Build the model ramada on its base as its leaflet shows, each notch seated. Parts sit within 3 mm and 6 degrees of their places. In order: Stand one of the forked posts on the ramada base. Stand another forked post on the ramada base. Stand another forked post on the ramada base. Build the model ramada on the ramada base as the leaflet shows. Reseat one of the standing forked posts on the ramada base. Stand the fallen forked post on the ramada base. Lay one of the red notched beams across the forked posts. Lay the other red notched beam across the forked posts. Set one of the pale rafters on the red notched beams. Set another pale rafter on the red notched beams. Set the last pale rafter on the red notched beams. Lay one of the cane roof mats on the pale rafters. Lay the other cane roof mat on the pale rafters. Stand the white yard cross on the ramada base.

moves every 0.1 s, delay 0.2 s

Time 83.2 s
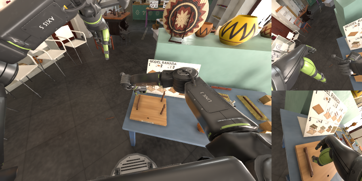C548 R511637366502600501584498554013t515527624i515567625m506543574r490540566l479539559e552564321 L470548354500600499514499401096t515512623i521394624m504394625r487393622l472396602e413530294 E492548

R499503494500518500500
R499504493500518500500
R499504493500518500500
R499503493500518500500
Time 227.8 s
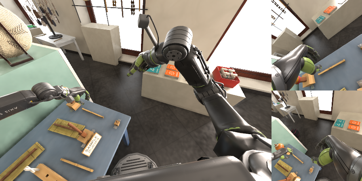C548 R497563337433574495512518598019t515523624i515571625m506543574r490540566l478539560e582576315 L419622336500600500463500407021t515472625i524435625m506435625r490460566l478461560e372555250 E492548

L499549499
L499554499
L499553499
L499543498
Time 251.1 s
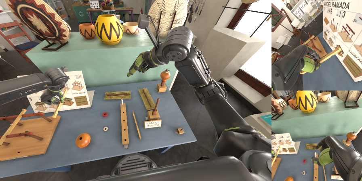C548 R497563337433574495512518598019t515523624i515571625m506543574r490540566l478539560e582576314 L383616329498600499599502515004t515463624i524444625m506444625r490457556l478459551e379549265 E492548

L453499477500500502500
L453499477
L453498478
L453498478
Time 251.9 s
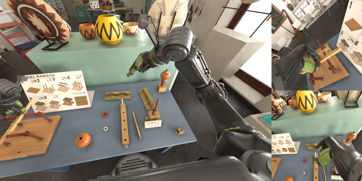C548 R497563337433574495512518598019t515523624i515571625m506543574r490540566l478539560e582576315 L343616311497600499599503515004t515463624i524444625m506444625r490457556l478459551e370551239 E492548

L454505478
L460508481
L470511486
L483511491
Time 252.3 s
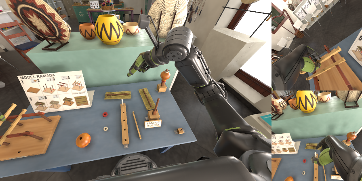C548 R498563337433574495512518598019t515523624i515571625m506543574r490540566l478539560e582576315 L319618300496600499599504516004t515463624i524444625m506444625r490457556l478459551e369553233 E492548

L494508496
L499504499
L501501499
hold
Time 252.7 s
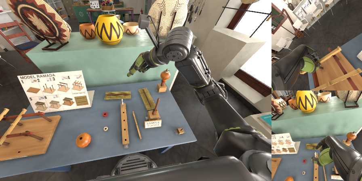C548 R498563337433574495512518598019t515523624i515571625m506543574r490540566l478539560e583576315 L310623296496600499599504516004t515463624i524444625m506444625r490457556l478459551e369554233 E492548

hold
hold
hold
L503498500
hold
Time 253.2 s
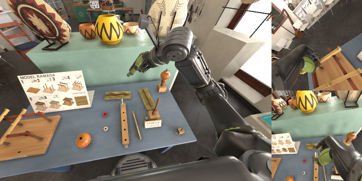C548 R498563337433574495512518598019t515523624i515571625m506543574r490540566l478539560e582576315 L310624296496600499599505516004t515463624i524444625m506444625r490457556l478459551e369554233 E492548

hold
hold
Lt503484495i497511497m500509496l501501502
hold
hold
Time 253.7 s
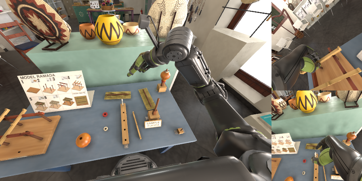C548 R498563337433574495512518598019t515523624i515571625m506543574r490540566l478539560e582576315 L310623296495600499599505516004t515463624i524444625m506444625r490457556l478459551e369554233 E492548

Li498510496l501501501
Lt502482494i498509496
Lm499507496l501501501
hold
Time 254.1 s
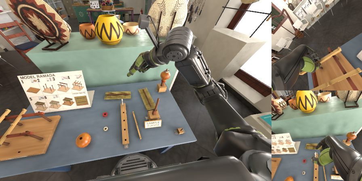C548 R498563337433574495512518598019t515523624i515571625m506543574r490540566l478539560e582576315 L310623296495600499599505516004t516464625i523445626m507445625r490457556l479460553e369554233 E492548

hold
hold
hold
hold
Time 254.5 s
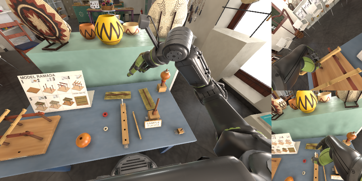C548 R498563337433574495512518598019t515523624i515571625m506543574r490540566l478539560e582576315 L310623296495600499599505516004t516464625i523445626m506445624r490457556l479461553e369554233 E492548

hold
L501499499500501500500
L500499499
L498500500501502500500
L498502501501503500500
L499504500
L500505500
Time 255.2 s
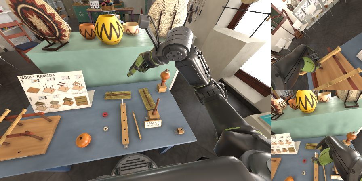C548 R498563337433574495512518598019t515523624i515571625m506543574r490540566l478539560e582576315 L310624296496600499599504515004t516464625i523445626m506445624r490457556l479461553e369554233 E492548

L500506500
L501506499
L501504499
L501503499
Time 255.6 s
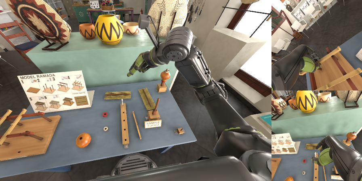C548 R498563337433574495512518598019t515523624i515571625m506543574r490540566l478539560e582576315 L309627297496600500599504512004t516464625i523445626m506445624r490457556l479461553e369555234 E492548

hold
hold
hold
Lt502487496i499507497m500506497l500501501
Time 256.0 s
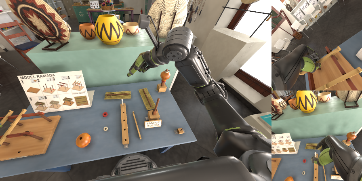C548 R498563337433574495512518598019t515523624i515571625m506543574r490540566l478539560e582576315 L309629297496600500599504513004t516464625i523445626m506445624r490457556l479461553e369555235 E492548

L501498500t500495499i500502499m500502499
Lt500501500i500499500m500499500l500499500
L502498499t500503500i500497500m500497500l500499499
Lt500505500i500495500m500495500
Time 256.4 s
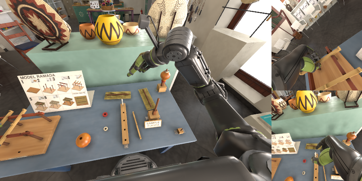C548 R498563337433574495512518598019t515523624i515571625m506543574r490540566l478539560e582576315 L309629297496600500599504512005t516465625i523444626m507445625r490457556l479462554e369555235 E492548

L501496499t500510499i500488499m500489500r500502504l500500502
L501489499t500507500i500491500m500491501r500501503l501501504
L500482500r500502507l501500503
L491476503i500499500r500501504
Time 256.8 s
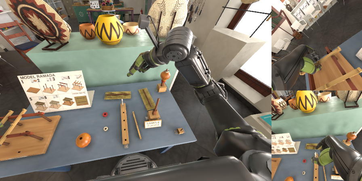C548 R498563337433574495512518598019t515523624i515571625m506543574r490540566l478539560e582576315 L309628297496600500599504512021t515472624i523436625m507436625r490458558l478461554e369555235 E492548

L482471506500501500500t500499500r500500504l500500502e501493513
L484467508500505500500r500500502
L494467508500509500500r500500502
L515479505500513500500r500500502l500500502
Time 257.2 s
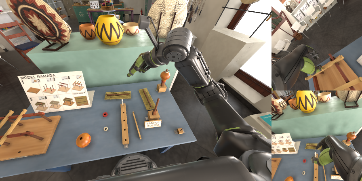C548 R498564337433574495512518598019t515523624i515571625m506543574r490540566l478539560e583577315 L303618299496600500599504511026t515474625i523433625m507433625r490459563l479461558e369554236 E492548

L536491502500517500500r500500502
L545499501500518500500r500501501
L546502501501518500500r500501501
L547505502500519500500e501507474
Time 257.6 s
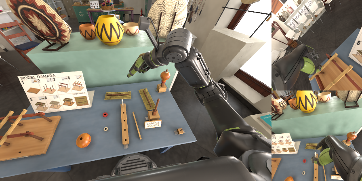C548 R498564337433574495512518598019t515523624i515571625m506543574r490540566l478539560e583577314 L310611301496600500600504492025t515473625i523433625m507433625r490459565l478461560e369553229 E492548

L546505503500519500500e502507479
L546505503500519499500e502505482
L546504502500519499500e503503484
L546505501500518499500e503503487
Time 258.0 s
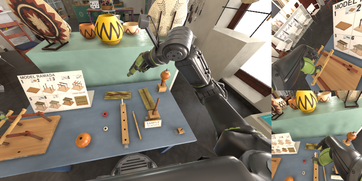C548 R498563337433574495512518598019t515523624i515571625m506543574r490540566l478539560e582576315 L332612303496600502592504462025t515473625i523433625m507433625r490460566l478461560e369554218 E492548

L547505502500518499500e503502489
L546505502500519499500e503503492
L545505502499519500500
L546505502500519500500
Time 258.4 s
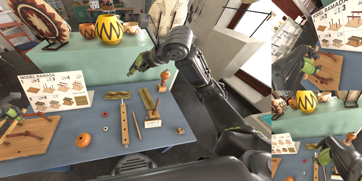C548 R497563337433574495512518598019t515523624i515571625m506543574r490540566l478539560e582576315 L352615304498600503578503437025t515473625i523433625m507433625r490460566l478461560e370555212 E492548

L546505502500518499500
L545505502500518499500
L545505502500519500500
L546505502499519500500
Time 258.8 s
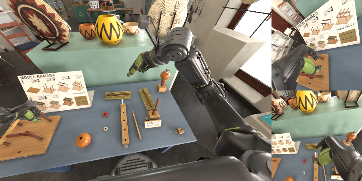C548 R497563337433574495512518598019t515523624i515571625m506543574r490540566l478539560e582576315 L372618306499600503557503418025t515473625i523433625m507433625r490460566l478461560e371556210 E492548

L546505502499518500500
L545505503500518500500
L546505502500519500500
L546505502500519499500
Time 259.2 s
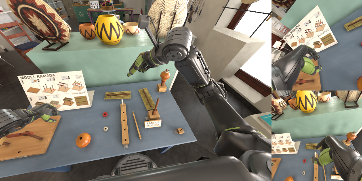C548 R497563337433574495512518598019t515523624i515571625m506543574r490540566l478539560e582576315 L392621307499600502532502405025t515473625i523433625m507433625r490460566l478461560e370555213 E492548

L546505502500518499500
L546505502500518500500
L546504503500518500500
Re501500500 L546504503499519500500e501497534
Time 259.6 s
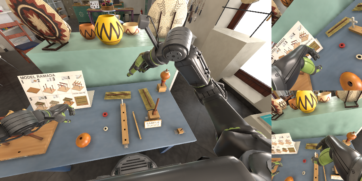C548 R497563337433574495512518598019t515523624i515571625m506543574r490540566l478539560e582576315 L409623308500600502507502400025t515473625i523433625m507433625r490460566l478461560e369555221 E492548

L546505502499519500500e503496539
L545504502500518500500e505497538
L546505502500518500500
L547505502500519500500
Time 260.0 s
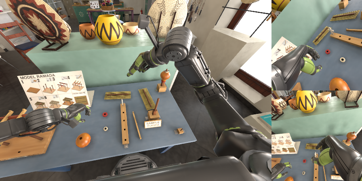C548 R497563337433574495512518598019t515523624i515571625m506543574r490540566l478539560e582576315 L431626309500600501475501403025t515473625i523433625m507433625r490460566l478461560e369554236 E492548

L546505502500519500500
L545505502500518500500
L546505502500518500500e519500543
L546504502500518500500e524498544
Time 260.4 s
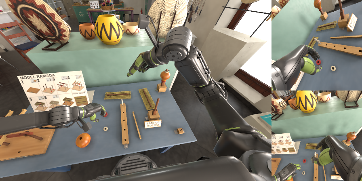C548 R497563337433574495512518598019t515523624i515571625m506543574r490540566l478539560e582576315 L449628310500600501452501413025t515473625i523433625m507433625r490460566l478461560e373554254 E492548

L546504502500518500500e527499542
L545505502500518500500e528499539
L546505502500519500500e534499539
L545506502500519500500e536497537
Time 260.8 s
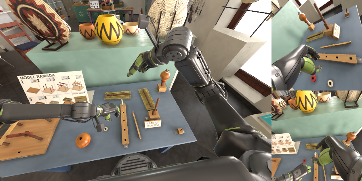C548 R497563337433574495512518598019t515523624i515571625m506543574r490540566l478539560e582576315 L469631312500600500429500429025t515473625i523433625m507433625r490460566l478461560e383554273 E492548

L545507501501518499500e540496534
L544511501501518499500e542496531
L542513501500518500500e544496528
L533514501500514500500e538499521
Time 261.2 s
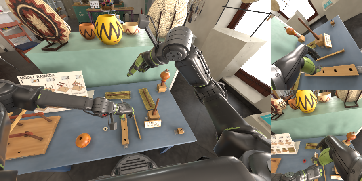C548 R497563337433574495512518598019t515523624i515571625m506543574r490540566l478539560e582576314 L488634313500600500412500452025t515473625i523433625m507433625r490460566l478461560e399552290 E492548

L522514501501510500500e529501514
L511511500
L504507499500501499500
L500503498
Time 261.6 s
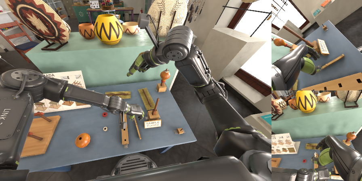C548 R497563337432574495512518598019t515523624i515571625m506543574r490540566l478539560e581576314 L503641314499600500404500474025t515473625i523433625m507433625r490460566l478461560e416552300 E492548

L499500498500500500500
hold
hold
hold
hold
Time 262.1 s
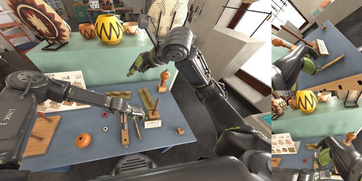C548 R497563337433574495512518598019t515523624i515571625m506543574r490540566l478539560e582576314 L504643314500600500404500474025t515473625i523433625m507433625r490460566l478461560e417553300 E492548

hold
L498500499
hold
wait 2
L498508498t500499500i500501500m500501500
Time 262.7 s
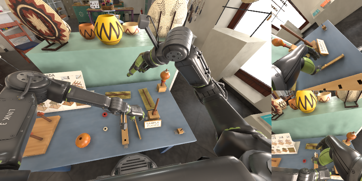C548 R497563337433574495512518598019t515523624i515571625m506543574r490540566l478539560e582576314 L504643314500600500404500474025t515473625i523433625m507433625r490460566l478461560e417553300 E492548

L497518498
L496528499500499500500
L496533499
L497529498500499500500
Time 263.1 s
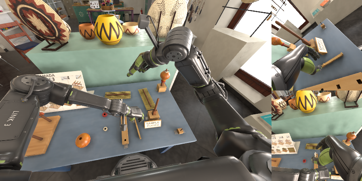C548 R497563337433574495512518598019t515523624i515571625m506543574r490540566l478539560e582576314 L503649314500600500404500474024t516472625i523434625m507434625r490460566l478461560e417557300 E492548

L499522498
L500513499
L500507499
hold
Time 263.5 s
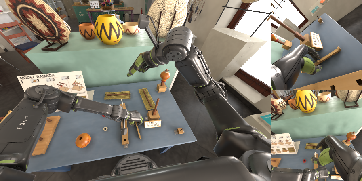C548 R497563337433574495512518598019t515523624i515571625m506543574r490540566l478539560e582576314 L502661313500600499404500472023t516472625i523434625m507434625r490460566l478461560e417568299 E492548

hold
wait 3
Lt499495500i500504500m500505500
hold
Lt500495500i500504500m500506500
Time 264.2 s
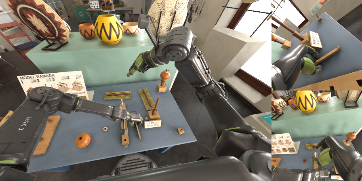C548 R497563337433574495512518598019t515523624i515571625m506543574r490540566l478539560e582576314 L502662313500600500404500472023t516472625i523434625m507434625r490460566l478461560e418569299 E492548

Lt500495500i500504500m500506500
L500499499t500495500i500504500m500506500
Lt500495500i500504500m500506500
Lt500498499i500505500m500501499
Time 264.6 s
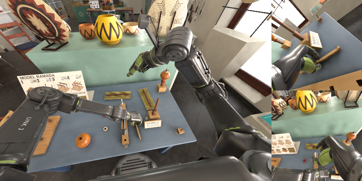C548 R497563337433574495512518598019t515523624i515571625m506543574r490540566l478539560e582576314 L502662313500600500404500472012t515466625i523439625m507441626r490460566l478461560e418569299 E492548

Lt500500499
Li500505500
Lt501491498i500502499m499505499l501500499
Lt502484496i499504498m499508498r500500497l501500497
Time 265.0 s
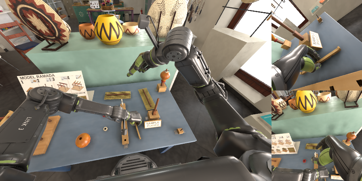C548 R497563337433574495512518598019t515523624i515571625m506543574r490540566l478539560e582576314 L502662313500600500404500472007t515465625i524443626m507443625r490460566l478461560e418569299 E492548

Lt502479493i498506497m499509496
R502499499 L500495499t502481493m499510495r500500497l501500497
R507499499500502499500e508496498 L500487499i499508497r500500497l501500497
R513499499500503498500e515491497 L500476499500498500500r500500497
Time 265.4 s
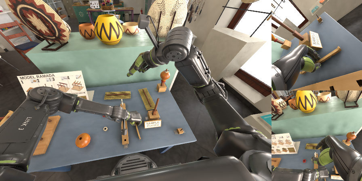C548 R497563337433574495512518598019t515523624i515571625m506543574r490540566l478539560e582576314 L502662313500600500404500472004t515463625i524443625m506444626r490460564l479461558e418569299 E492548

R519498500500504498500e519490495 L500466499500494500500r500500497l500500498
R524498501500505497500e525488492 L499458498500491500500r500500497l500500498
R528498501501507496500e530483489 L500449498500488500500
R530499501500507496500 L500446499500485500500t501483494i498508497r500499498l500499498
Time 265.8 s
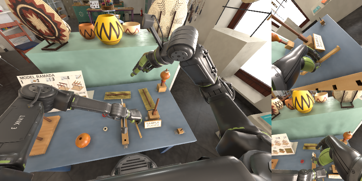C548 R503563337434575497516518597019t515523624i515571625m506543574r490540566l478539560e587573313 L502652313500600500405500468004t515463624i524443625m506444625r490460560l479461555e415564298 E492548

R531499501500507496500 L500445499500485500500
R530499501500507496500 L500446499500485500500
R530499502500507496500e524489485 L500445498500485499500r499499499l500499499
R530499501499507496500e526485483 L500445498500485499500
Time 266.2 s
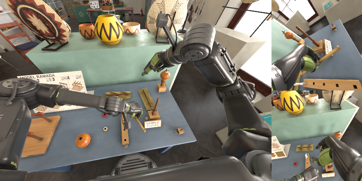C548 R514563338438578504526516595019t515523624i515571625m506543574r490540566l478539560e599568308 L502633313500600500412500452004t515463624i524443625m506444625r491460558l479460553e409556296 E492548

R530498501499507496500e523488483 L500445498500485500500
R530498501500507496500e519495484 L500445498500486500500r500499499l500499499
R530499501500507496500 L500446499500486500500e507461495
R529499502499507497500 L499446498500485500500e509461493
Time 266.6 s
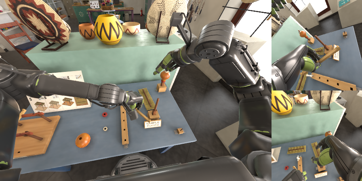C548 R530563340444582510538515591019t515523624i515571625m506543574r490540566l478539560e609563301 L502606313501600500428501431004t515463624i524443625m506444625r490459557l478459551e408542295 E492548

R529499502499507497500 L499445498500485500500e508462491
R530499501499507496500 L496445498500485500500
R530498501499507496500 L493446498500485500500
R530498502499507496500 L485448498500485500500
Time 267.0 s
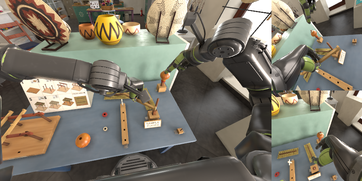C548 R542563341448584515547514587019t515523624i515571625m506543574r490540566l478539560e616561293 L502585313501600501443501418004t515463624i524443625m506444625r490458556l478458551e411525292 E492548

R529499502499507496500 L476452497500485500500
R529499502499507496500 L467459496500486500500
R529498502499507496500 L458467496500486500500
R529498501498507497500 L452476496500485500500e472494471
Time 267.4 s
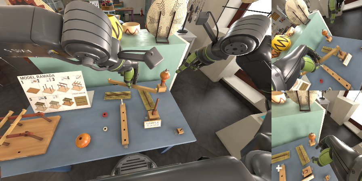C548 R556563342455587518557513581019t515523624i515571625m506543574r490540566l478539560e622559286 L497562313501600501464501407004t515463624i524443625m506444625r490458556l478458551e409513285 E492548

R530499501498507497500 L448485495500485500500
R530499502499507496500 L446492495500485500500
R530498502499507496500 L445497495500485501500
R530499502498507497500 L445499496500485501500t500483494m500511495r500499499
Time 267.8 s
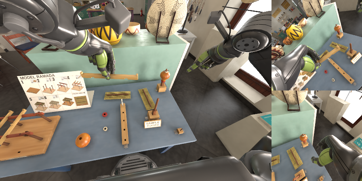C548 R572563343462590521567511573019t515523624i515571625m506543574r490540566l478539560e626557279 L476549312501600502488502401004t515463624i524443625m506444625r490458556l478458551e397511272 E492548

R530499502498507497500 L446499496500485501500e474514470
R530499502498507496500 L445500495500485501500e475516469
R530499502498507496500 L445500494500485500500e477519469
R529498502498507497500 L445499495500485500500
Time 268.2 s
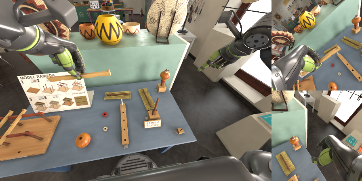C548 R586563345469592522575510566019t515523624i515571625m506543574r490540566l478539560e629556273 L452548310500600502512502401004t515463625i524444625m507445626r490457556l478458551e384517259 E492548

R530499502498508497500 L446499496500485501500
R530499502498507497500 L446499496500485501500
R530499502498507497500 L446500495500485501500
R530499502498507497500 L446499495500485501500
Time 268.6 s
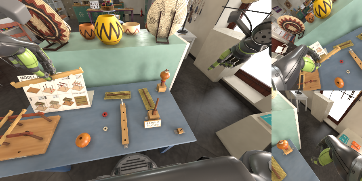C548 R598563346475594522581509558019t515523624i515571625m506543574r490540566l478539560e631554270 L431548309500600502531502405004t515463625i524444625m508445626r490457556l478458551e375526246 E492548

R530499502497507497500 L446499495501485501500
R531499502497507497500 L446499495501485501500
R530499503498507497500 L446499495500484501500
R531499503498507497500 L446500496500484500500
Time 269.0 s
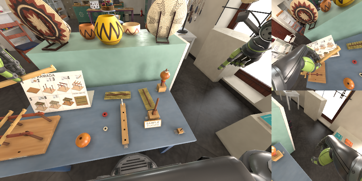C548 R612563347481596521587507549019t515523624i515571625m506543574r490540566l478539560e631554268 L407548307499600502552502415004t515463625i524444625m508445626r490457556l478458551e370535236 E492548

R531499502497507497500 L446500496500485500500
R531499502497508498500 L446502495500485501500
R530498503497508498500 L447505495501485501500
R530499503498507497500 L449512496501485501500
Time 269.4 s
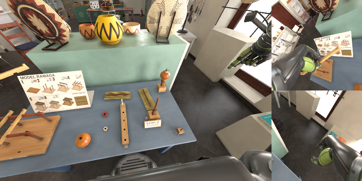C548 R628563349487598517592506538019t515523624i515571625m506543574r490540566l478539560e631554269 L381548305499600502573502431004t515463625i524444625m508445626r490457556l478458551e369541230 E492548

R530501502498507497500 L452521497500485501500
R531503502497507498500e498499507 L458530497500485501500
R530505503497507498500e498498506 L467539498501485501500
R529509503497507498500 L477546498501485502500
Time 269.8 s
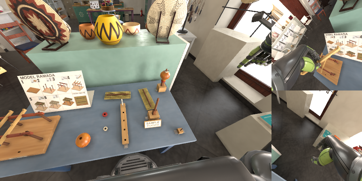C548 R642563350492599514596504527019t515523624i515571625m506543574r490540566l478539560e630555272 L358554303498600501586502450004t515463625i524444625m508445626r490457556l478458551e368546226 E492548

R528513502497507498500 L486550499500485502500
R525517502497507498500 L493551500500485501500
R521521501497507498500 L497552500501485500500
R517524501497507498500 L499552499501485500500t500483494m498511494
